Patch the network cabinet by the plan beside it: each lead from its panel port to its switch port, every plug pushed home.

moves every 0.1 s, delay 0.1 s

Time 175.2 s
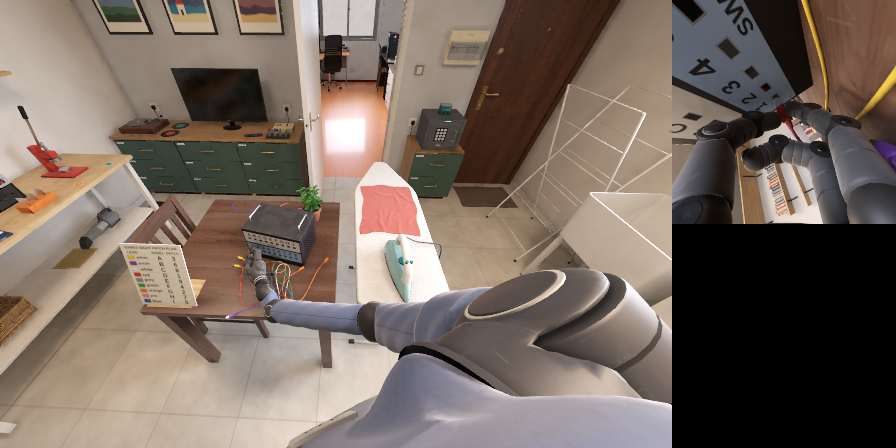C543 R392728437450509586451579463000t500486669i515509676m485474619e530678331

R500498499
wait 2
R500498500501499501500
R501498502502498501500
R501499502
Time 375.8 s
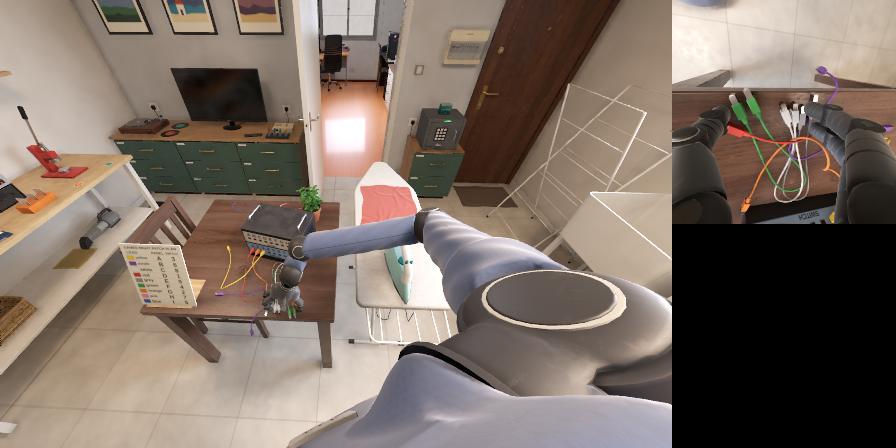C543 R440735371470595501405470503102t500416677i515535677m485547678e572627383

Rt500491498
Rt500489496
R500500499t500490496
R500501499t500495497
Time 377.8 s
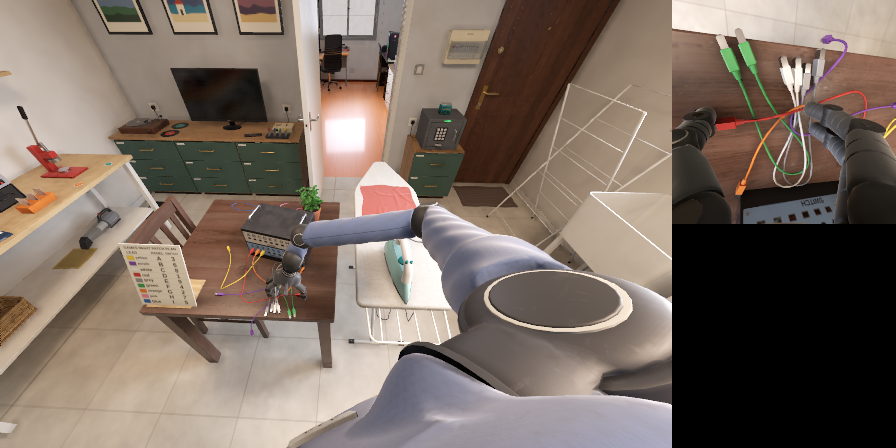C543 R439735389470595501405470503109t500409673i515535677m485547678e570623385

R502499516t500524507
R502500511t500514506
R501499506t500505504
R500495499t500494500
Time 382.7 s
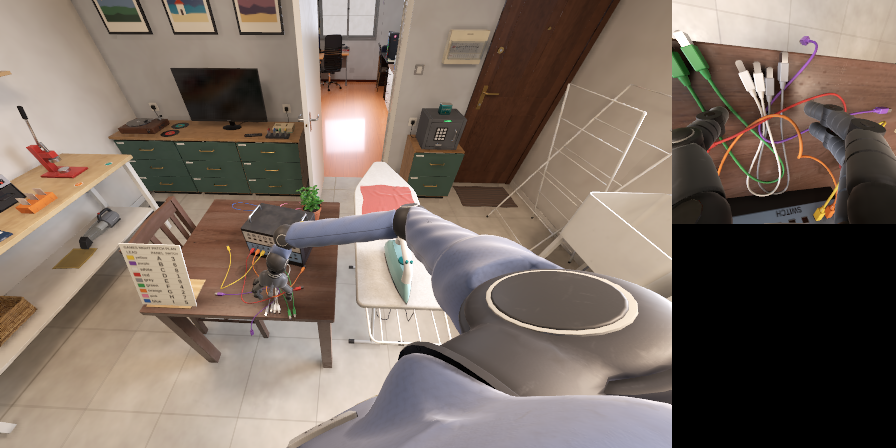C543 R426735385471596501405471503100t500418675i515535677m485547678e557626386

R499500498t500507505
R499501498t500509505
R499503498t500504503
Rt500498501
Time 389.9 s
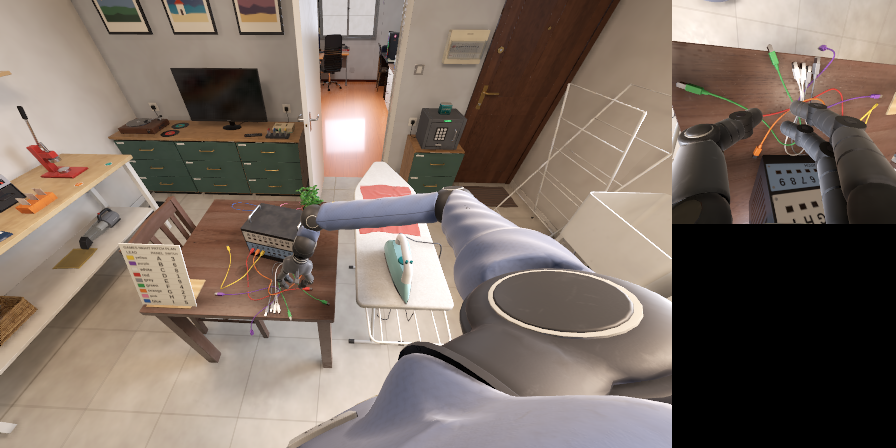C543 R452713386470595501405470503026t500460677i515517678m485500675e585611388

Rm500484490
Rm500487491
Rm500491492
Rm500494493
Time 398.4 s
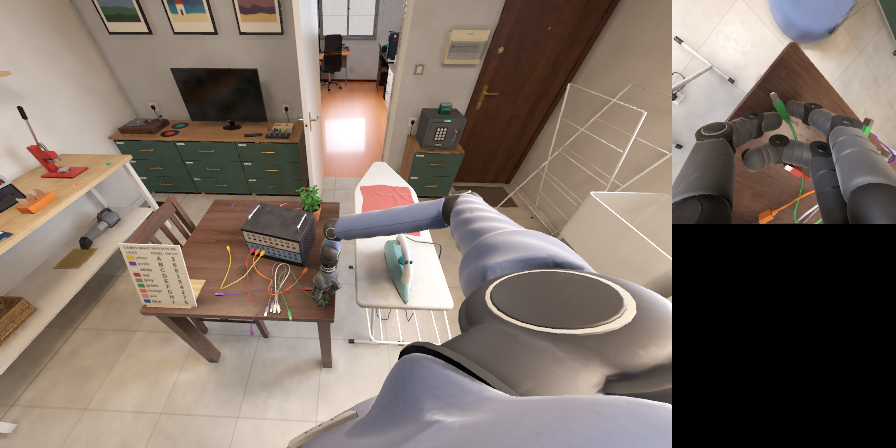C543 R484740382487596476423475442000t500486667i515511676m485475619e592611385

R511469488500491500500
R512465487500489500500
R512463487500487499500
R511464487499484499500
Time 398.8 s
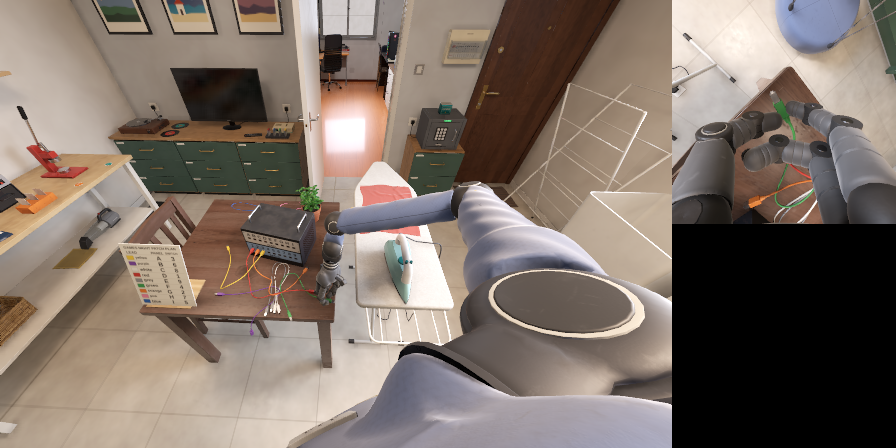C543 R489727378490596475432475431000t500486667i515511676m485475619e597603386

R509464490499482499500
R508466493499479499500e495475511
R504477499499476499500e484475515
R501489504499473499500e477485514
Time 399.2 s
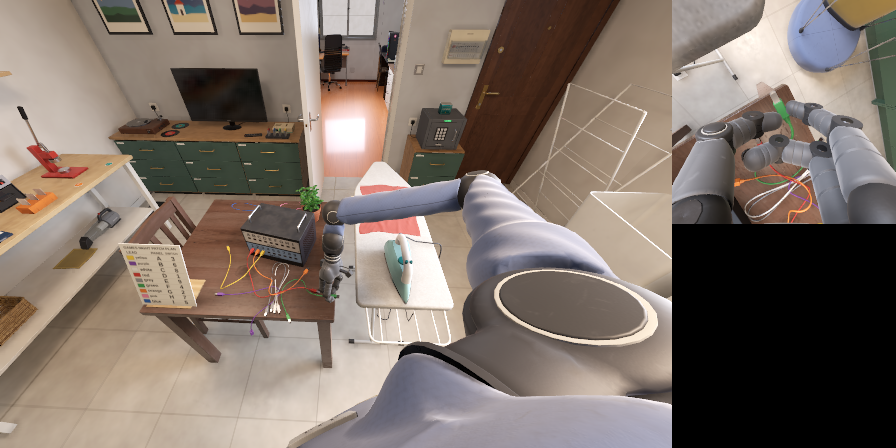C543 R493713375497596474453476415000t500486667i515511676m485475619e595594390

R498497507499471499500e473495512
R497501509500469499500e470493513
R496504511500468499500e463482517
R496506513500468499500e458470520
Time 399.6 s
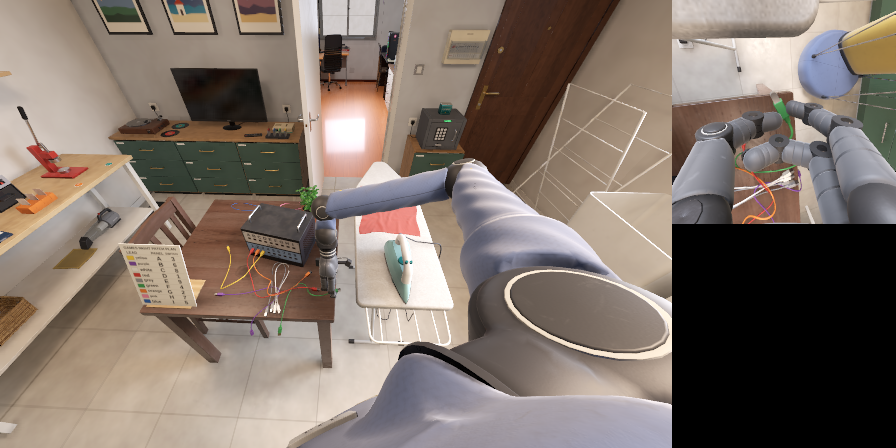C543 R493713378509596474493475403000t500486667i515511676m485475619e583589396

R496507514501468499500e454464520
R496508514501468499500e456468516
R495509514501469500500e460479511
R495511515500469500500e467493506
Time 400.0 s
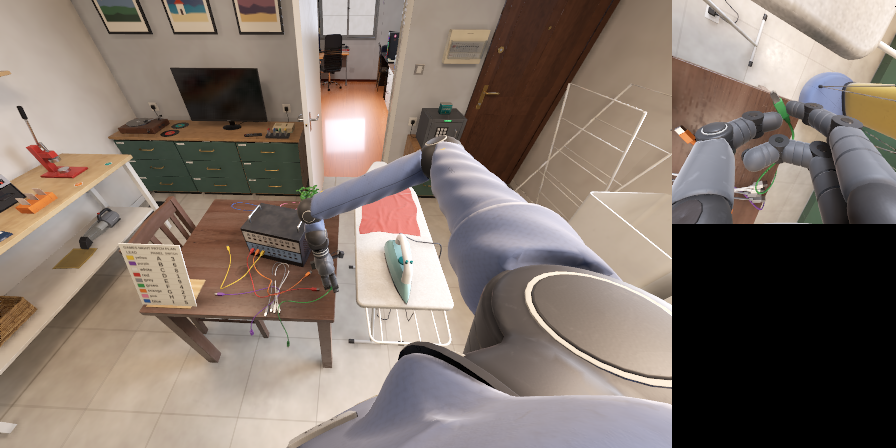C543 R492717385520596481538475411000t500486667i515511676m485475619e565576403

R495513515500469500500e472502503
R493513515501469500500e473503502
R493514515501469500500e473502502
R492514515501469500500
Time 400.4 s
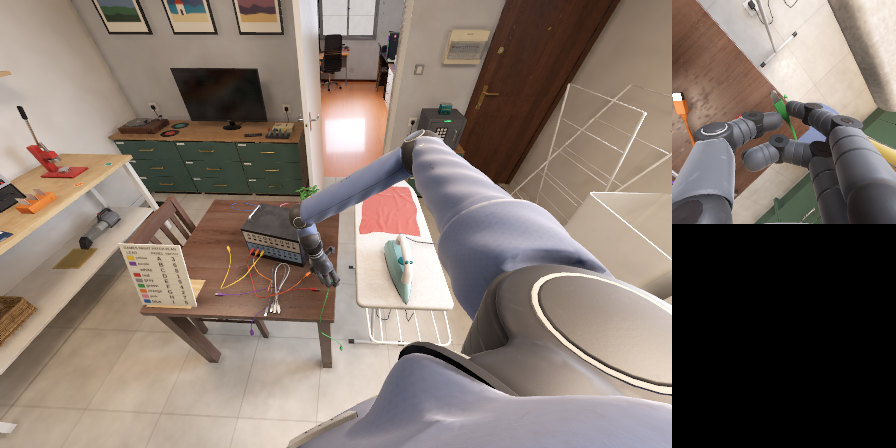C543 R490723392526596491573475437000t500486667i515511676m485475619e553577404

R492515516501471500500e484510499
R493516519501474500500
R493519522501478500500
R491519526501481500500
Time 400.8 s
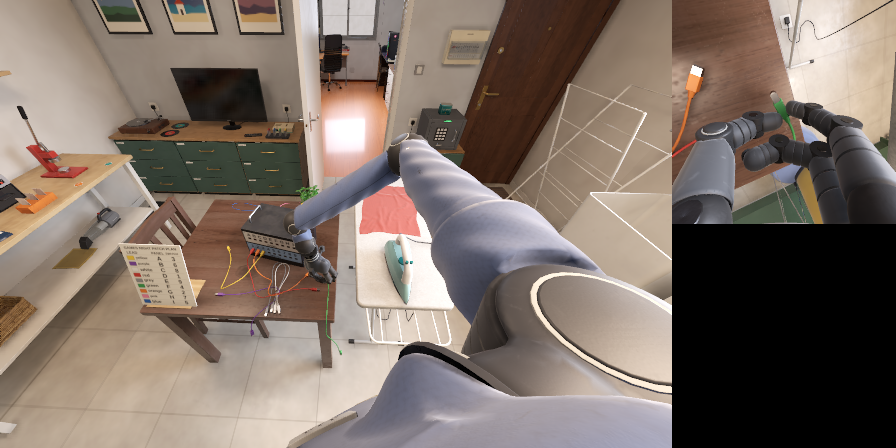C543 R487731401527596502592474471000t500487667i515511676m485475619e546580404

R491519525501486500500
R492518522501492501500
R495514515501496501500
R497508508
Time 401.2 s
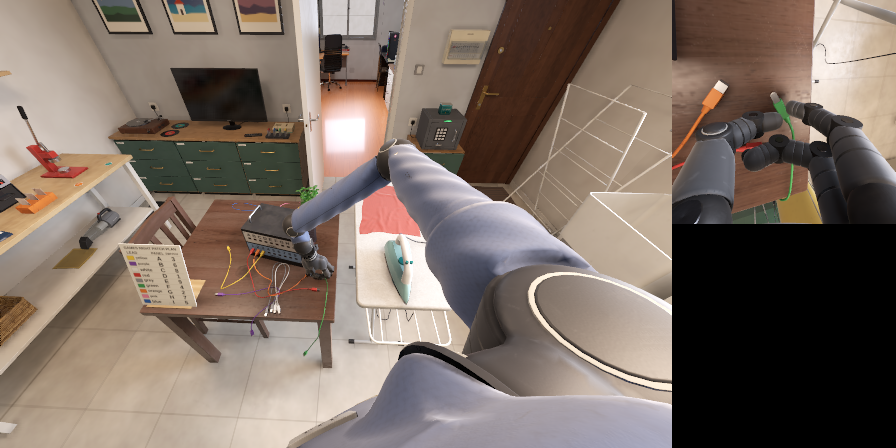C543 R484740411526596507596475488000t500487667i515511676m485475619e541584403

R499503503501499500500
R500501501
hold
hold
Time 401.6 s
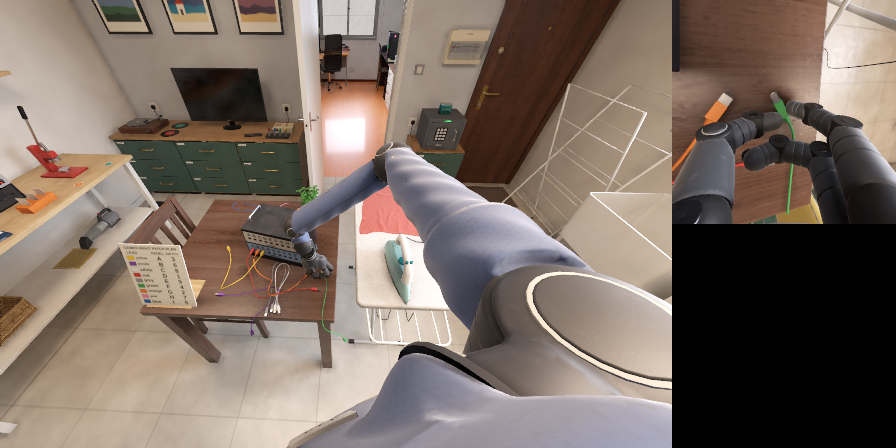C543 R483741413526596508596474489000t500487667i515511676m485475619e540584402

hold
hold
hold
hold
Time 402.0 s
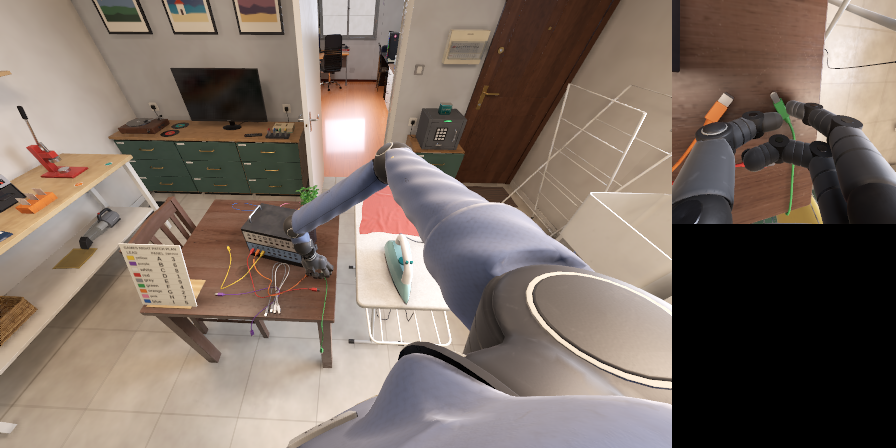C543 R483742413526596508596475489000t500487667i515511676m485475619e540584402

hold
hold
hold
hold
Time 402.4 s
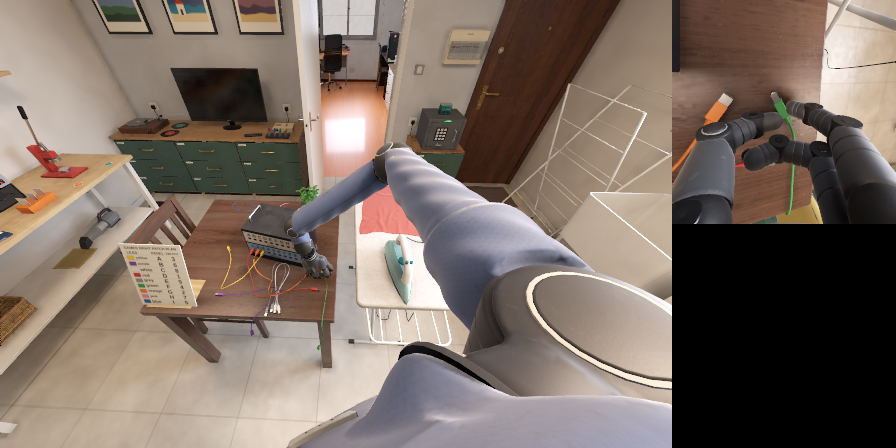C543 R483741413526596508596475489000t500487667i515511676m485475619e540584402

hold
hold
hold
hold
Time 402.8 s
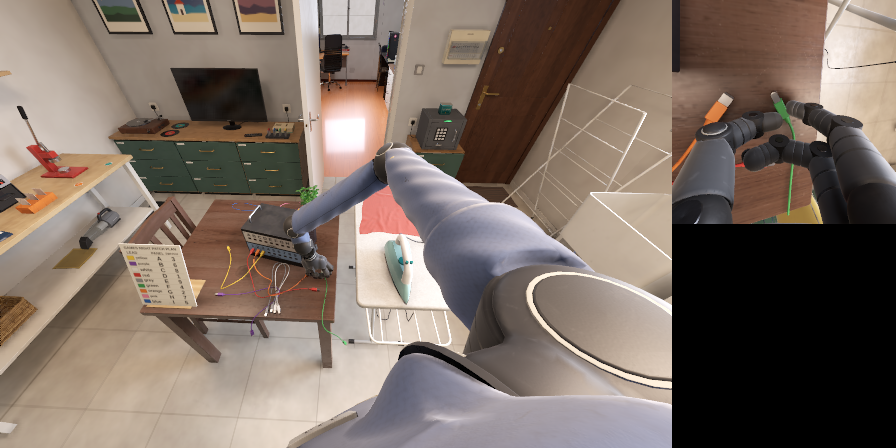C543 R483742413526596508596475489000t500487667i515511676m485475619e540584402

hold
hold
hold
hold
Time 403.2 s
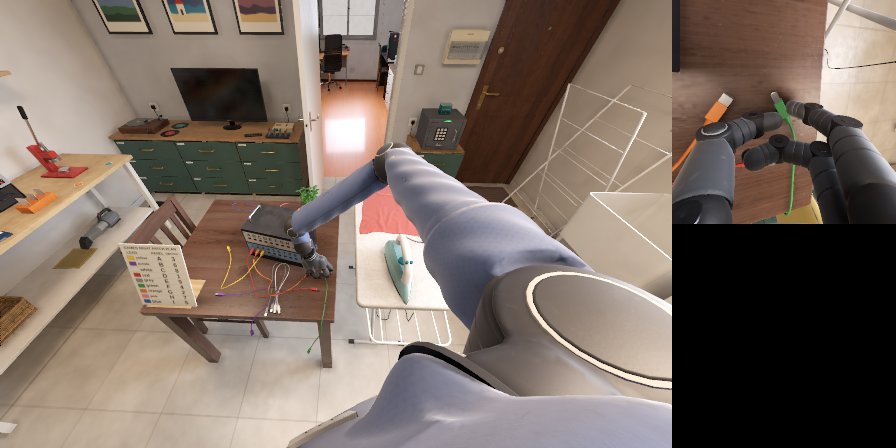C543 R483741413526596508596475489000t500487667i515511676m485475619e540584402

hold
hold
hold
hold
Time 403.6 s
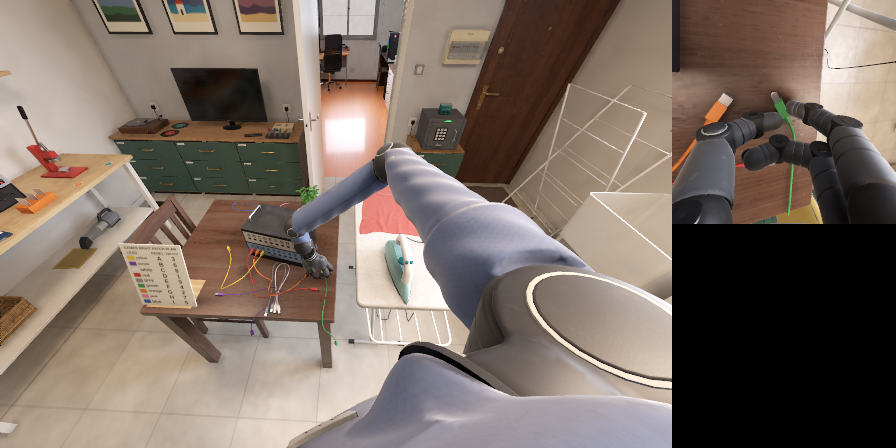C543 R483741413526596508596475489000t500487667i515511676m485475619e540584402

hold
hold
hold
hold
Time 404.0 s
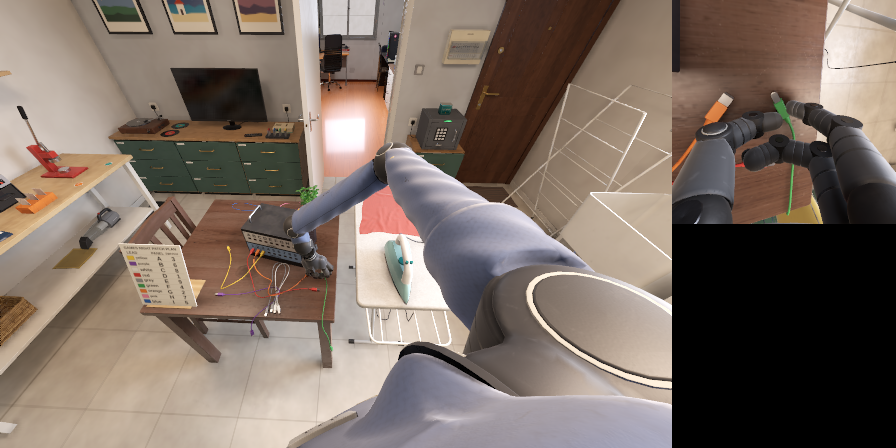C543 R483741413526596508596475489000t500487667i515511676m485475619e540584402

hold
hold
hold
hold
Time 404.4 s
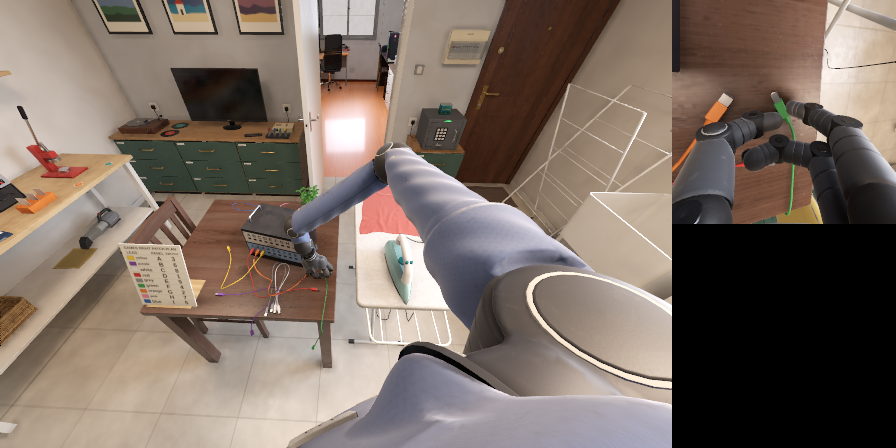C543 R483742413526596508596475489000t500487667i515511676m485475619e540584402

hold
hold
hold
hold
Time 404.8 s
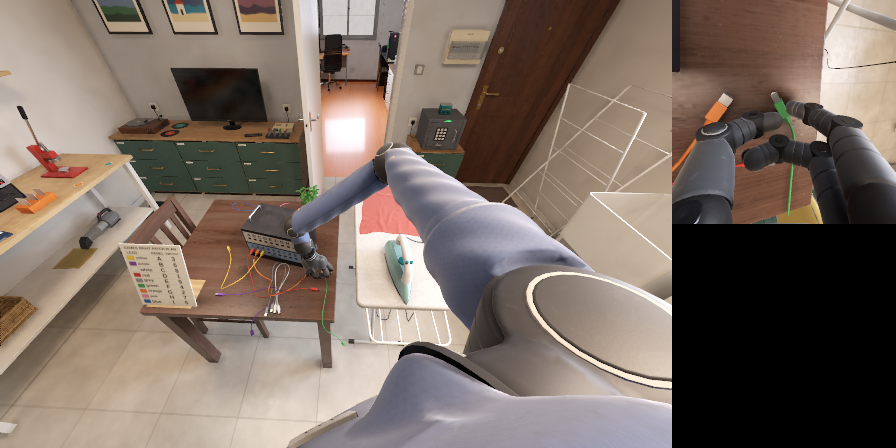C543 R483742413526596508596475489000t500487667i515511676m485475619e540584402

hold
hold
hold
hold
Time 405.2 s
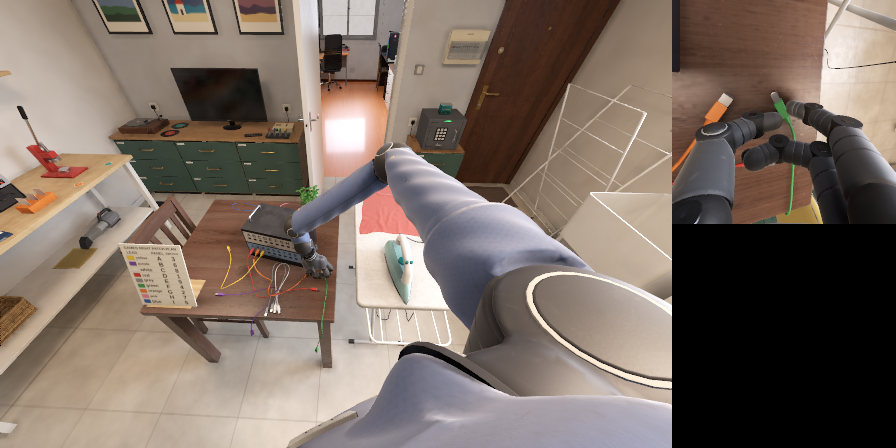C543 R483741413526596508596475489000t500487667i515511676m485475619e540584402

hold
hold
hold
hold
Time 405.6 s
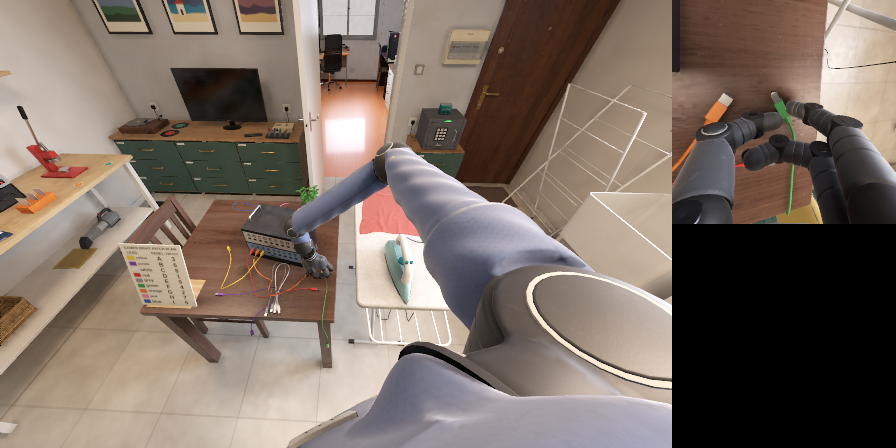C543 R483741413526596508596475489000t500487667i515511676m485475619e540584402

hold
hold
hold
hold
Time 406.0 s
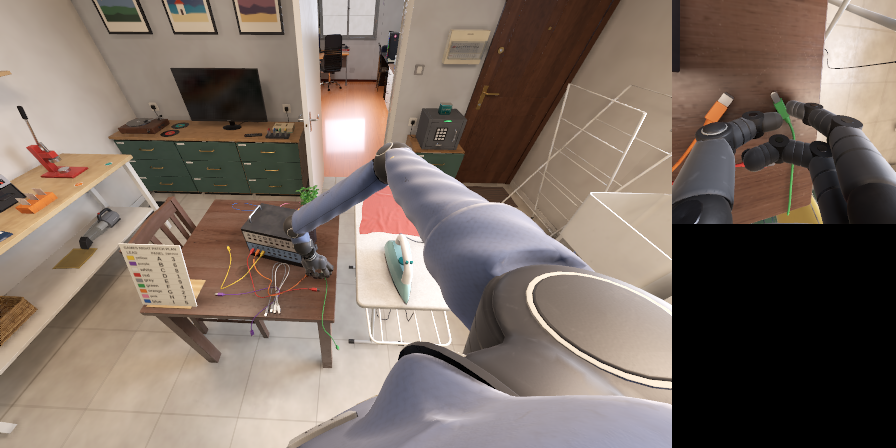C543 R483742413526596508596475489000t500487667i515511676m485475619e540584402

hold
hold
hold
hold
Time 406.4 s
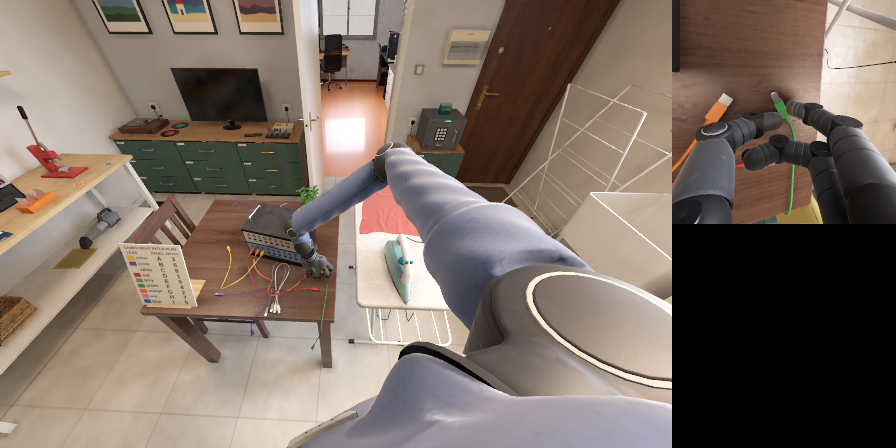C543 R483742413526596508596475489000t500487667i515511676m485475619e540584402

hold
hold
hold
hold
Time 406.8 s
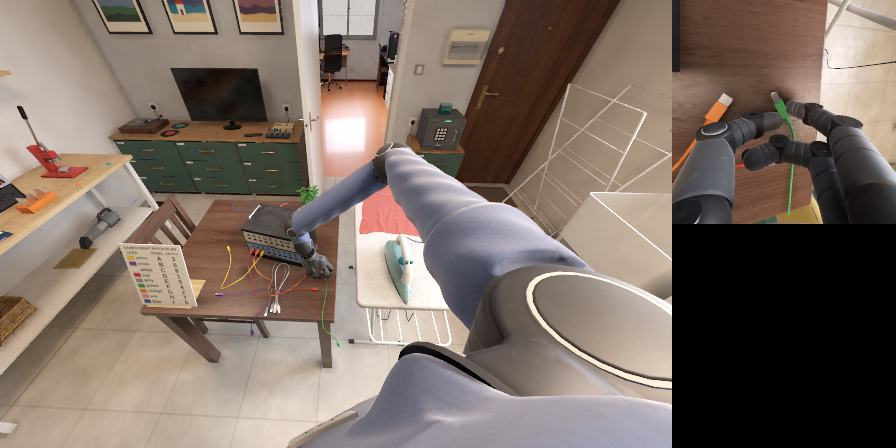C543 R483741413526596508596475489000t500487667i515511676m485475619e540584402

hold
hold
hold
hold
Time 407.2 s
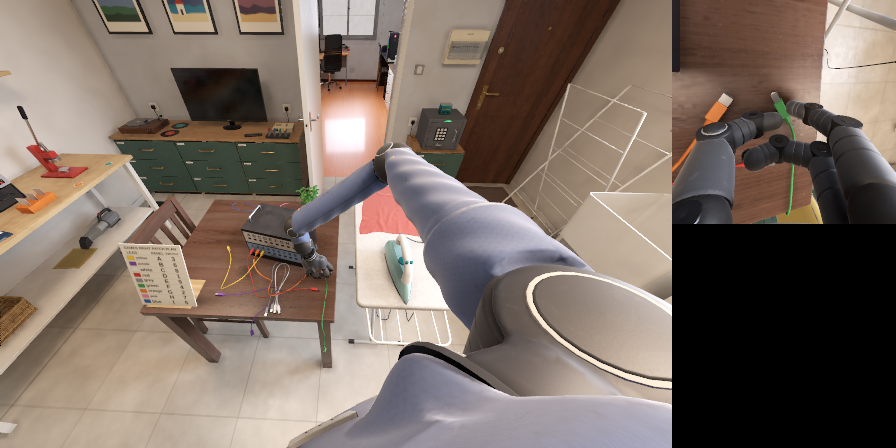C543 R483741413526596508596475489000t500487667i515511676m485475619e540584402

hold
hold
hold
hold
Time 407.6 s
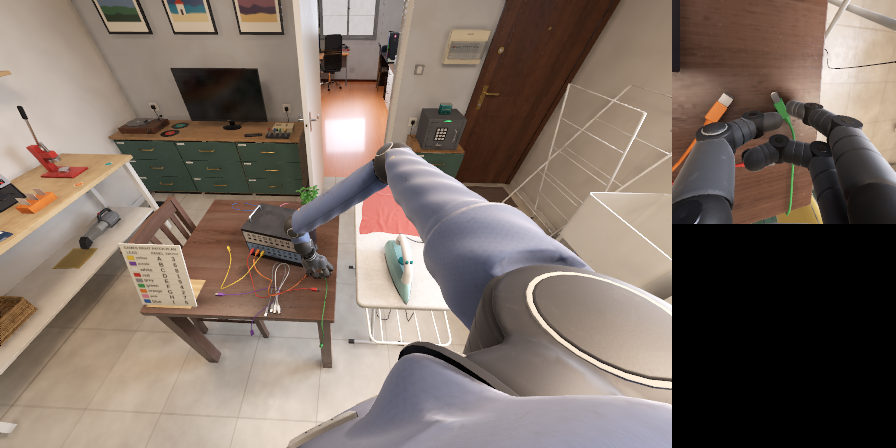C543 R483741413526596508596475489000t500487667i515511676m485475619e540584402

hold
R499493499
R499487498500499500500
R499476497
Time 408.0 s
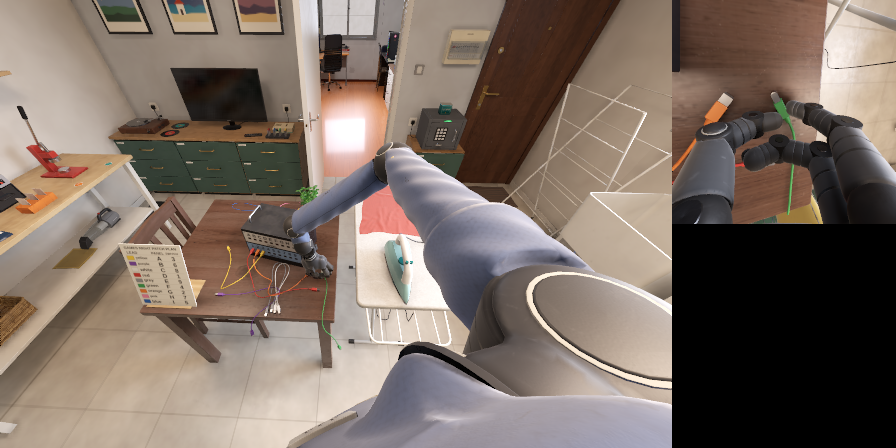C543 R483740413526596508596475489000t500487667i515511676m485475619e541583403

R499466496
R498457495500499500500
R498454494e508473504
R498451494e508470504
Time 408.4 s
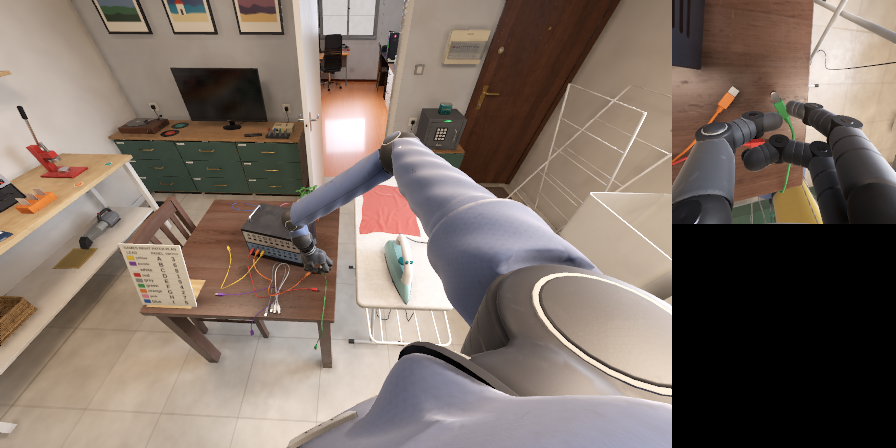C543 R483726411525596509596475491000t500487667i515511676m485475619e545573404

R497451494500499499500
R497450495
R497450496499499499500
R497450496499499499500
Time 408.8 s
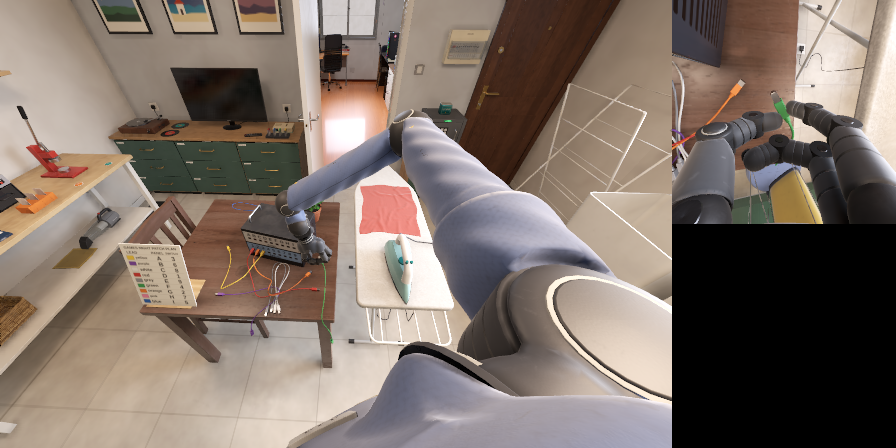C543 R482705410525596510597476492000t500487667i515511676m485475619e550560406

R497451497499498499500e506471501
R497450499500497499500
R497450500500495499500
R496450501500494499500
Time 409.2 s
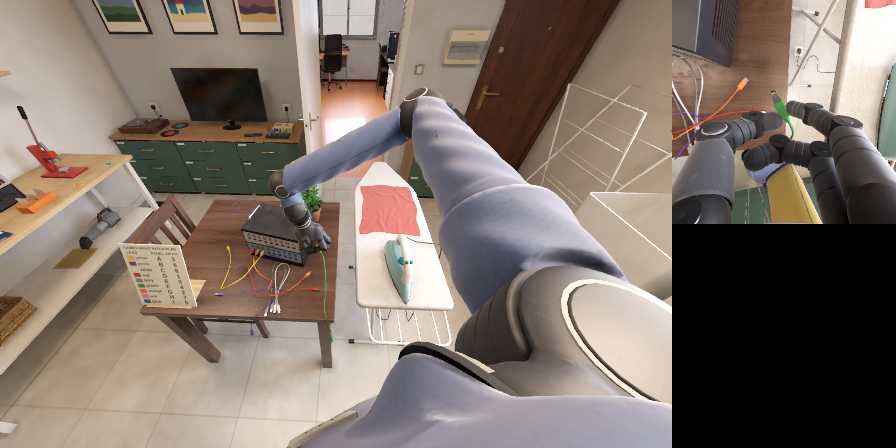C543 R481685409525596511597476496000t500487667i515511676m485475619e553548405

R496450501499494499500
R496450502499494499500e505472497
R496451503500493499500e504470496
R496451504500493499500e503468495
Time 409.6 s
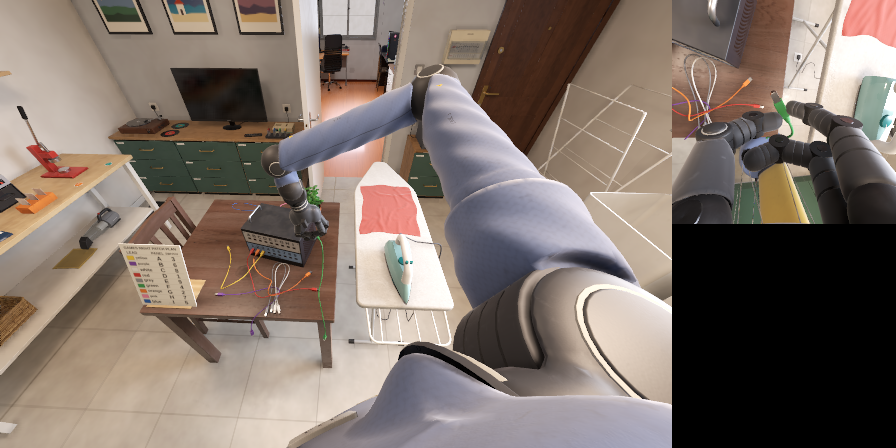C543 R479664411524596513597475505000t500487667i515511676m485475619e556535404

R496451505500493499500e503466494
R496451508500493499500e503464493
R496453511500492499500e503465492
R496455515499490499500e504469492
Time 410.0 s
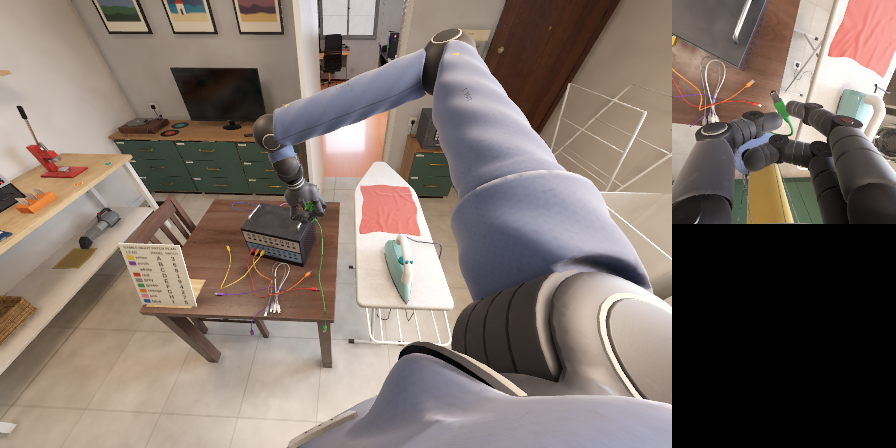C543 R478644414522596515596475516000t500487667i515511676m485475619e558519401

R496457518499489500500e502466490
R495460521500488500500e498454485
R496460524501488499500e492444480
R496462524501488499500e492451480
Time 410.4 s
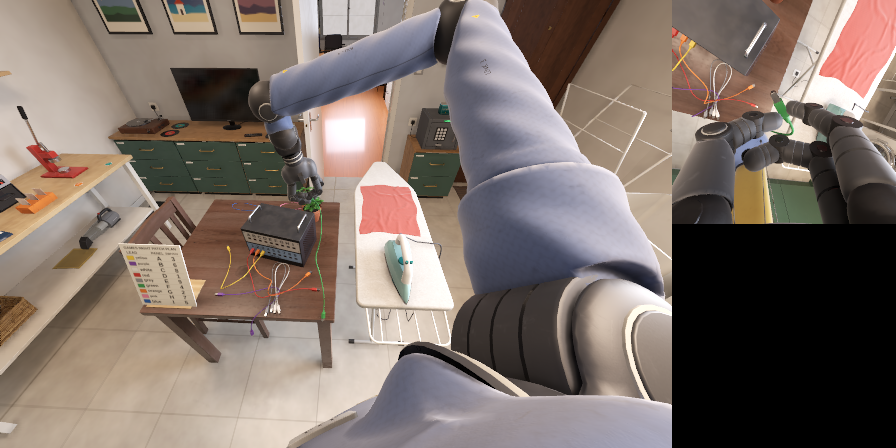C543 R476627423520596518591475532000t500487667i515511676m485475619e557500394

R496465524500488500500e499469486
R498474520500490500500e504486493
R499479517500492500500
R499486511500495500500
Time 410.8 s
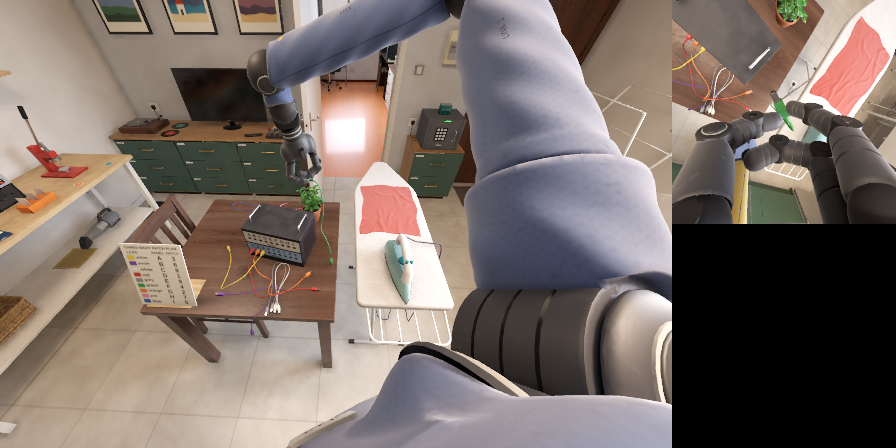C543 R475615434517596521585475546000t500487667i515511676m485475619e558490390

R499492505501497500500
R499495500
R499496499
hold
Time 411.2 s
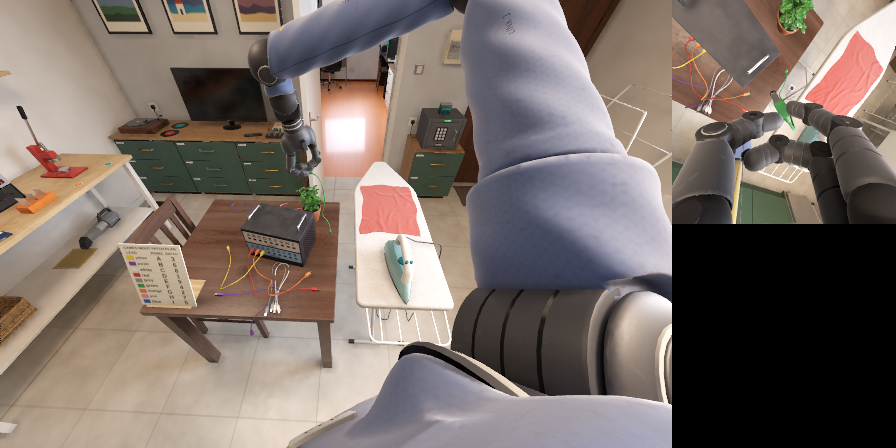C543 R474612436516596522583475549000t500487667i515511676m485475619e558489389

R499498498
hold
hold
hold
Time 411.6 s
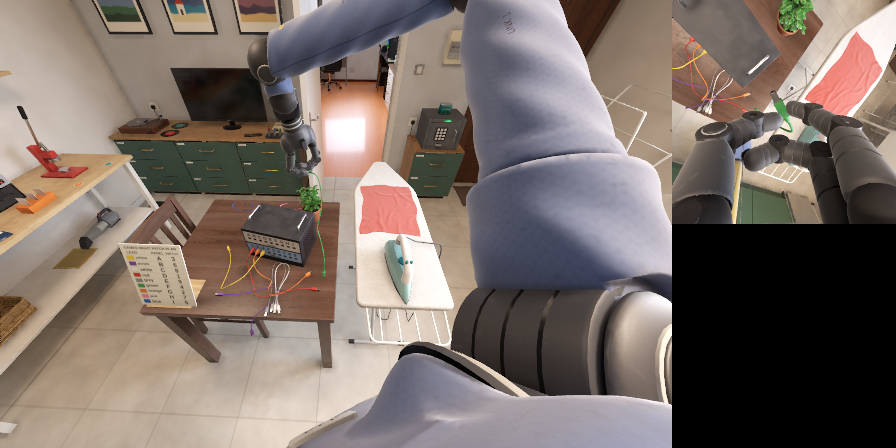C543 R474612436516596522583475549000t500487667i515511676m485475619e558489389

hold
hold
hold
hold
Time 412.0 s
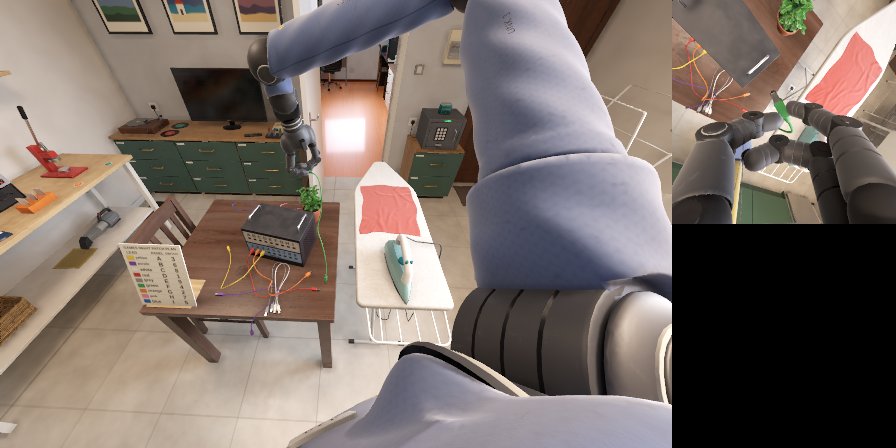C543 R474612436516596522583475549000t500487667i515511676m485475619e558489389

hold
hold
hold
hold
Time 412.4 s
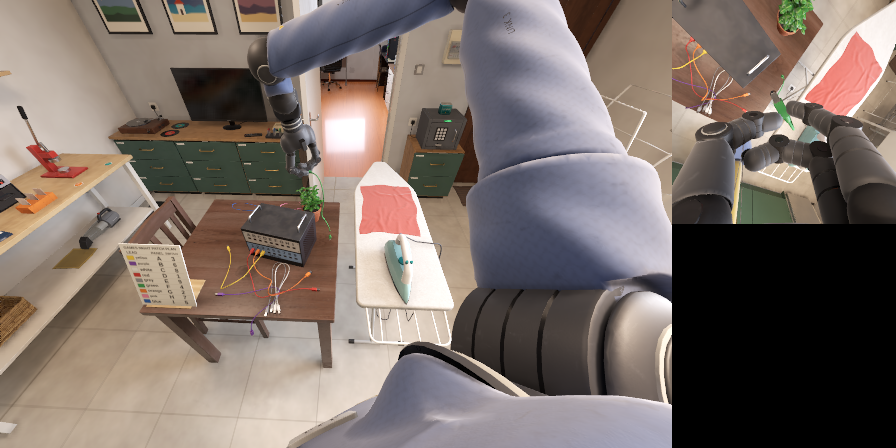C543 R474612436516596522583475549000t500487667i515511676m485475619e558489389

hold
hold
hold
hold
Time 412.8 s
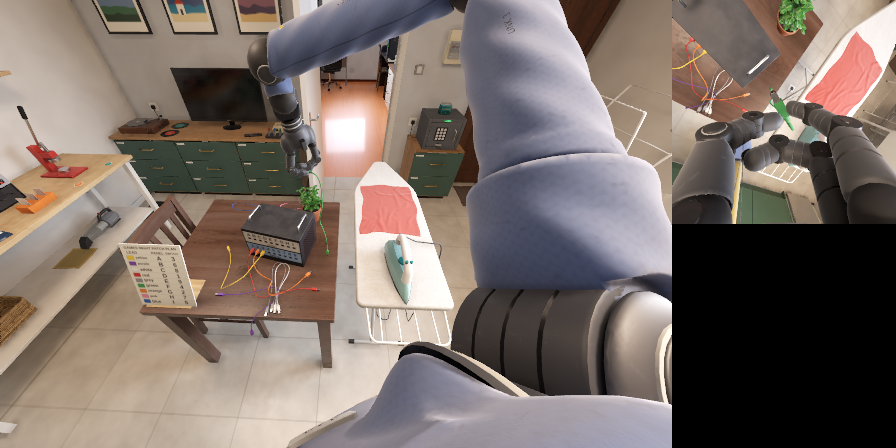C543 R474612436516596522583475549000t500487667i515511676m485475619e558489389

hold
hold
hold
hold
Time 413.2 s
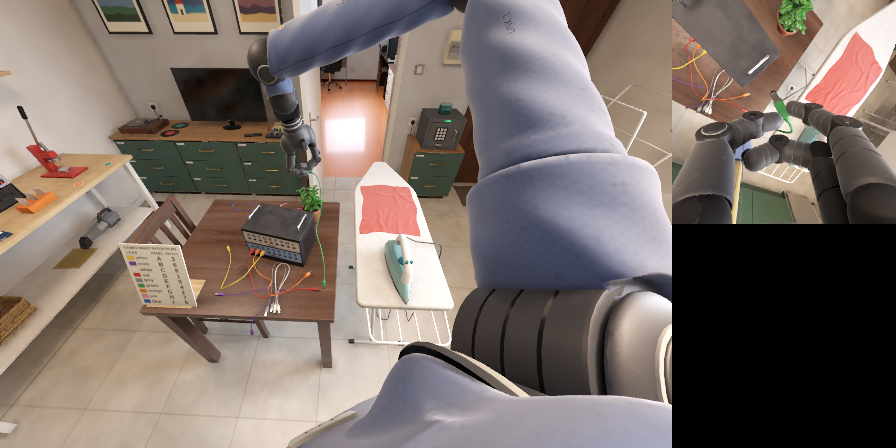C543 R474612436516596522583475549000t500487667i515511676m485475619e558489389

hold
hold
hold
hold
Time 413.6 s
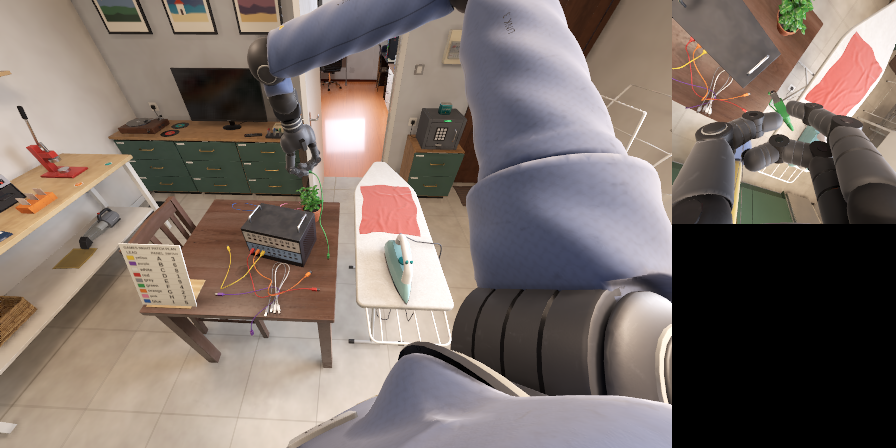C543 R474612436516596522583475549000t500487667i515511676m485475619e558489389

hold
hold
hold
hold
